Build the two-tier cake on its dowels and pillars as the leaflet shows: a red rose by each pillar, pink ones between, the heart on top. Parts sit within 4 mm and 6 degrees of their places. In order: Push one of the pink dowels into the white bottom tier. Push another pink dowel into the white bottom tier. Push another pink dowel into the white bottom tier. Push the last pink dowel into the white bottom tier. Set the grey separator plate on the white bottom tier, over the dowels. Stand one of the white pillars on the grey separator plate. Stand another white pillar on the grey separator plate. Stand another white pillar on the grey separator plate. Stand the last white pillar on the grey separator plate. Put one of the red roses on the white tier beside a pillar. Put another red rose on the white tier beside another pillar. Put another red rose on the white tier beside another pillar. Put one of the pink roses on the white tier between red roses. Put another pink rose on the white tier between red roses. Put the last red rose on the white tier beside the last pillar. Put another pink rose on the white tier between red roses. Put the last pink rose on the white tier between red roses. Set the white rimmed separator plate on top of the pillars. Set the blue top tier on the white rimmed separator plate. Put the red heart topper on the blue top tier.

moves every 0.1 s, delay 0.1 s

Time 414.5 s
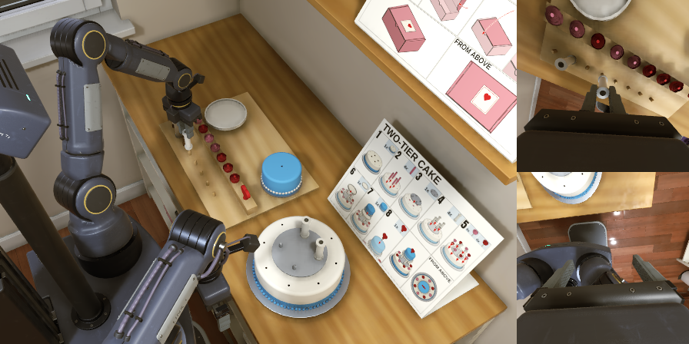C550 R474724359500600500548500412110e442669288 L442774514500600500576500435021e400661473

L525475460500509500500
L529485456499510500500
L530492454499511500500
L530495454499511500500
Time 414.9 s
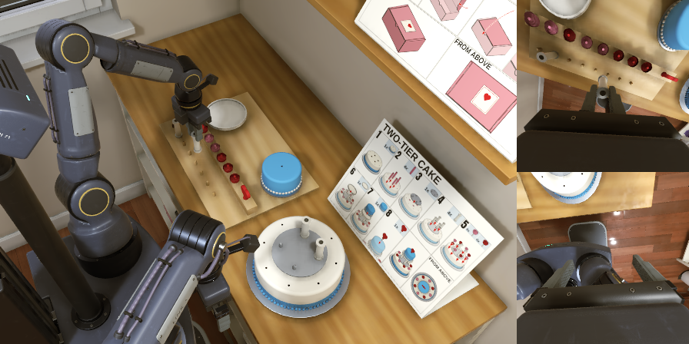C550 R474724359500600500548500412110e442669288 L454764498500600500567500425021e399658467

L530495454500511500500
L530495455500511500500
L530496454500511500500
L531495453499512499500
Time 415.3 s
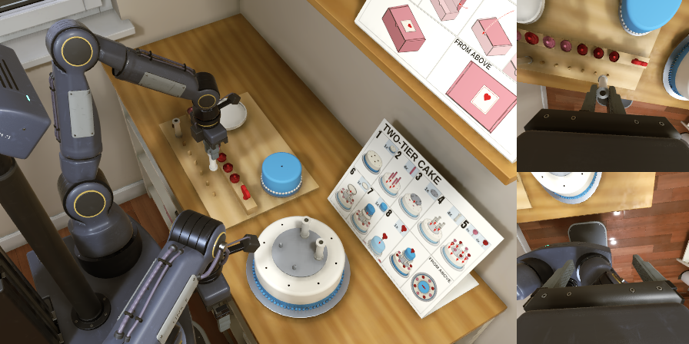C550 R474724359500600500548500412110e442669288 L467762478500600500553501415021e405658466

L530495454499511499500e521503499
L530495453499511499500e525504498
L530496454500511500500e528505495
L530495454500512500500
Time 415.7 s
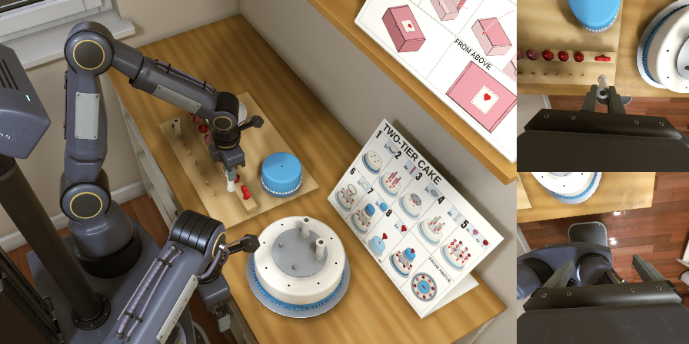C550 R474724359500600500548500412110e442669288 L480761459500600500539500408021e416660465

L530495454500511500500
L530495453499511499500
L530495454499511499500
L530495454500512499500
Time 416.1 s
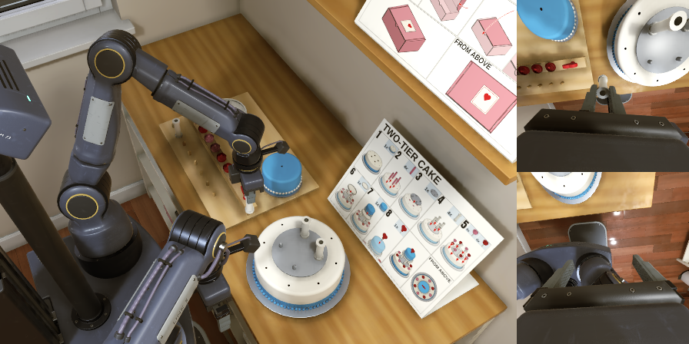C550 R474724359500600500548500412110e442669288 L493759441500600500524500403021e429662460

L530495453500512500500
L530496453500511500500
L530496454500511500500
L528498457500510499500
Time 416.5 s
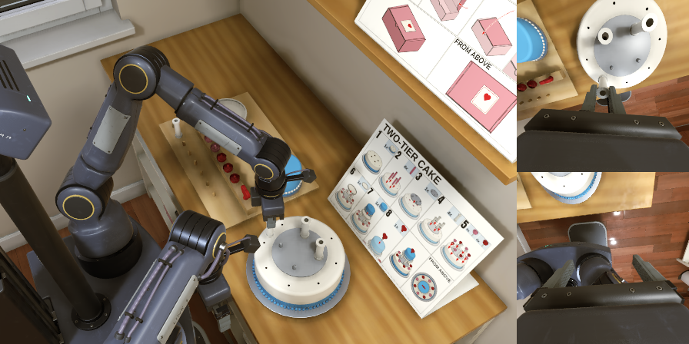C550 R474724359500600500548500412110e442669288 L506757421499600500507500400021e443668451

L524501462500509499500
L519504471499507499500
L511506483499505499500
L504505492
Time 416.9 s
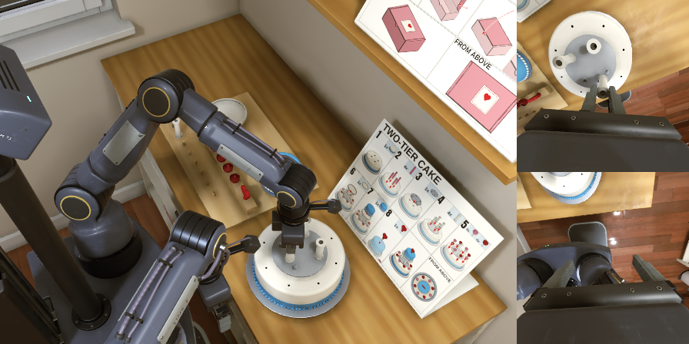C550 R474724359500600500548500412110e442669288 L516758407500600500496500400021e452673443

hold
L499500500
hold
hold
hold
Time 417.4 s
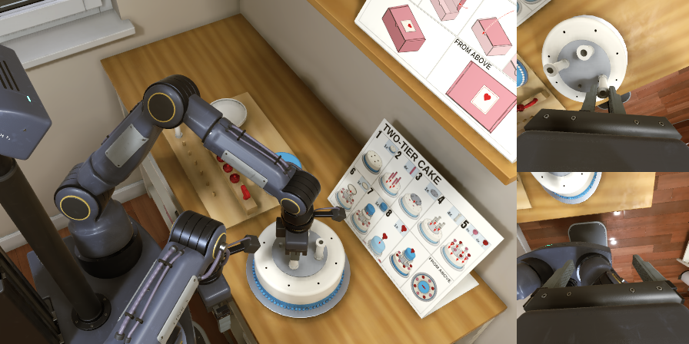C550 R474724359500600500548500412110e442669288 L517760405500600500494500400021e453674443

L498499501
L497499502
hold
hold
hold
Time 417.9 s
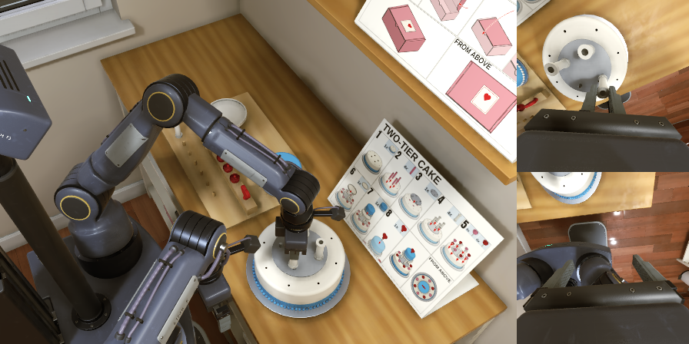C550 R474724359500600500548500412110e442669288 L517760406500600500494500400021e453673443

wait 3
L500502501501500500500
L501505501
L501508500
L499508500
L498508501
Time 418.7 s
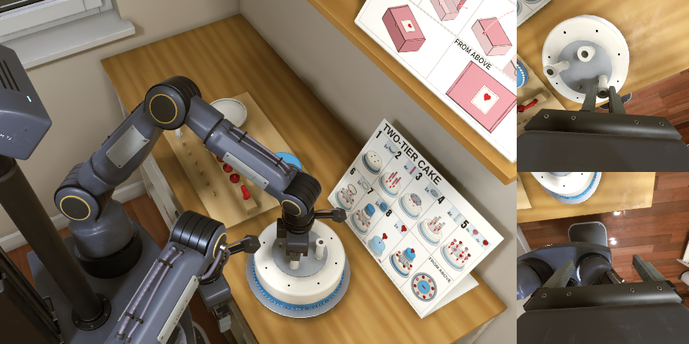C550 R474724359500600500548500412110e442669288 L518762406500600500494500400021e454675442

L498507501
L499504500
L499501500
hold
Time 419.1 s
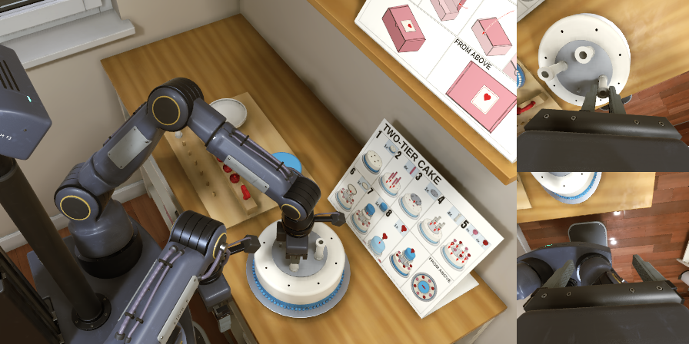C550 R474724359500600500548500412110e442669288 L518765406500600500494500400021e455675442

hold
L498499500500500500515
hold
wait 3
L499499501
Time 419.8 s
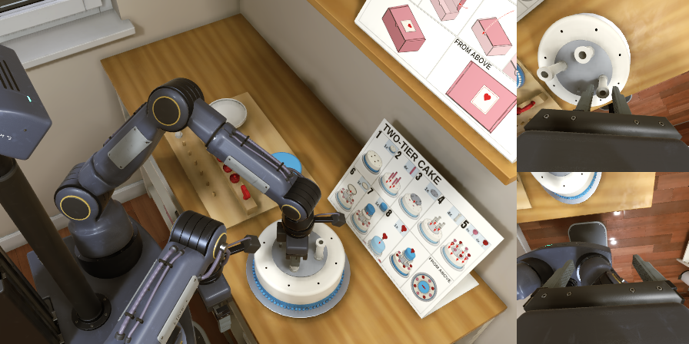C550 R474724359500600500548500412110e442669288 L517765406500600500494500400036e455675442

L499495501
L498489501
L496477503
L493464508500498500500e486488509
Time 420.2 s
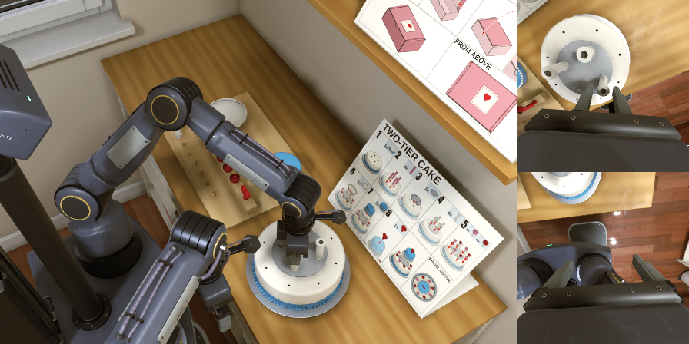C550 R474724359500600500548500412110e442669288 L517760406500600501494501400036e453674443

L487460517500495500500
L480467529500493500500
L474479538500491500500
L470492544500488500500
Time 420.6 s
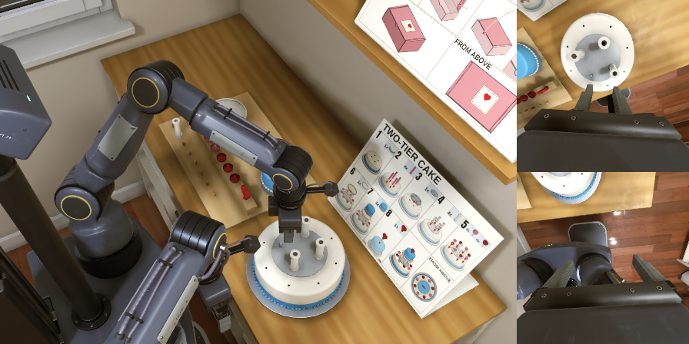C550 R474724359500600500548500412110e442669288 L510747417500600500504500400036e442666450

L468502546500487501500
L469507545500488501500
L469509546500488500500
L469510545500488500500
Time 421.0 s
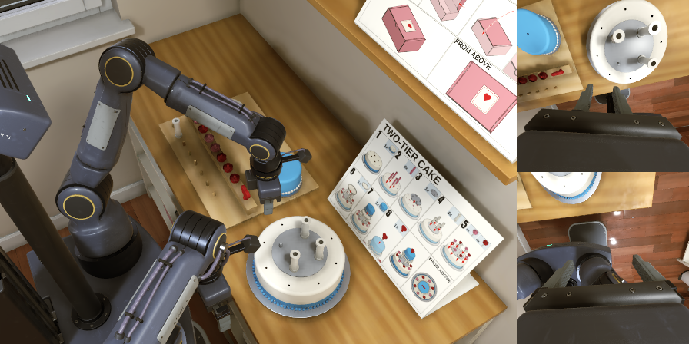C550 R474724359500600500548500412110e442669288 L497749436500600500522500402036e428661458

L468510546500488500500
L468510546500488500500
L468509546500488500500
L469509545500488500500
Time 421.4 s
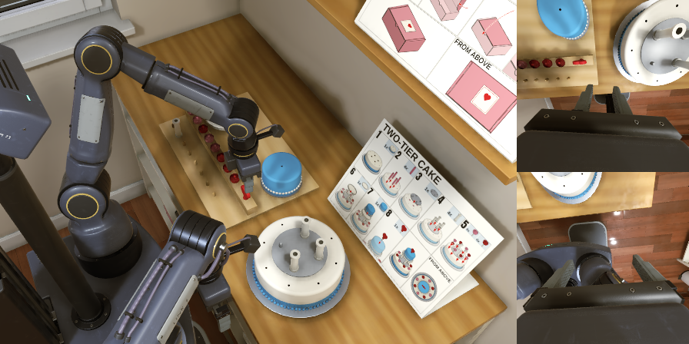C550 R474724359500600500548500412110e442669288 L484754455500600500538500408036e415659463

L470509544500488500500
L470510544500488501500
L469510545500488501500
L469510546501488500500
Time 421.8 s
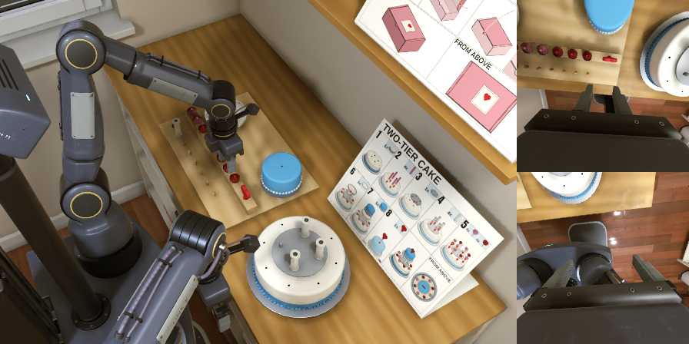C550 R474724359500600500548500412110e442669288 L471758474500600499554500416036e405658465

L470509545501489500500
L469509545500488500500
L470510545500488500500
L469510545501488500500
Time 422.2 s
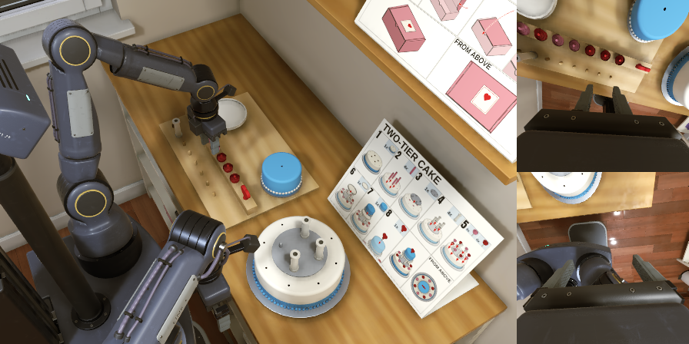C550 R474724359500600500548500412110e442669288 L459762492500600499567499426036e400658467

L469510546501488500500
L469509545500488500500
L469510545500488500500
L469510545501488500500
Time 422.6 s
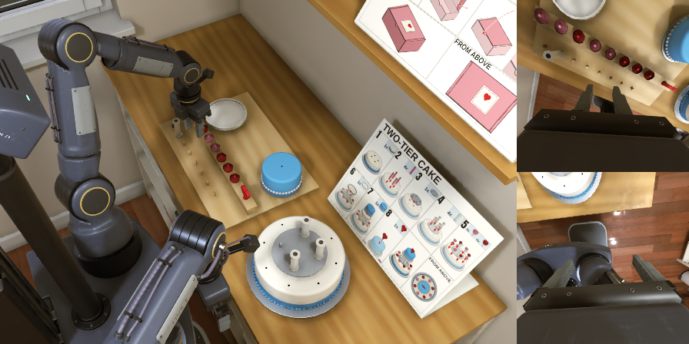C550 R474724359500600500548500412110e442669288 L446766511500600499579499439036e399660471

L470511545501488500500
L471512544500488500500
L473516540500489500500
L477520534501491500500
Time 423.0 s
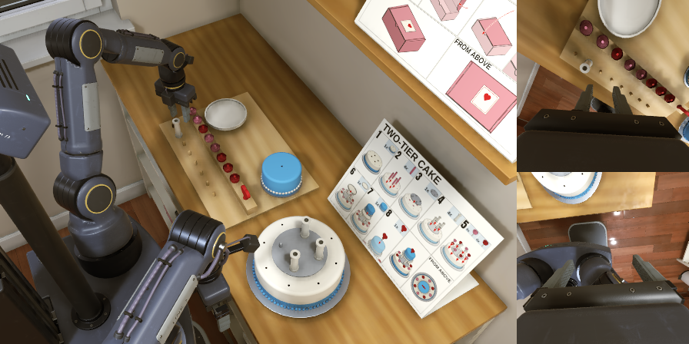C550 R474724359500600500548500412110e442669288 L434772529501600499588499453036e400664478

L483520523501494500500
L490517512
L496510504501499500500
L499504500
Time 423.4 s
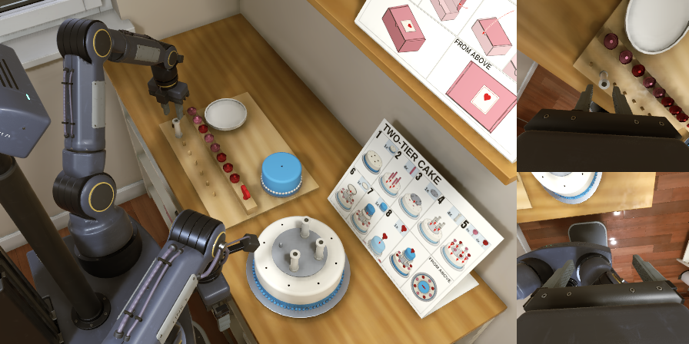C550 R474724360500600500548500412110e442669288 L429779536501600500591499458036e402669484

L500500499
L500499499500500500500
hold
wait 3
L501499498
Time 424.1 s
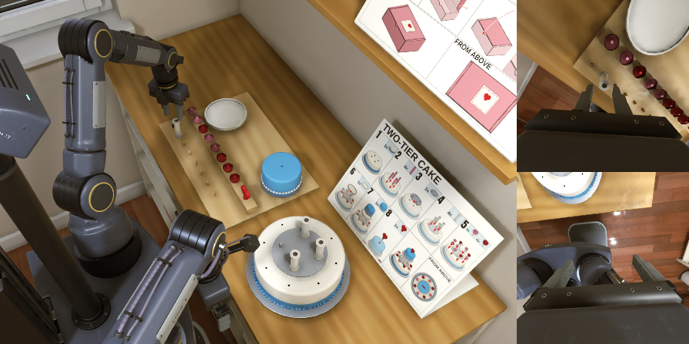C550 R474724359500600500548500412110e442669288 L429780536500600500591500459036e402669484

hold
hold
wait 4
L500504499
L501509499e500505505
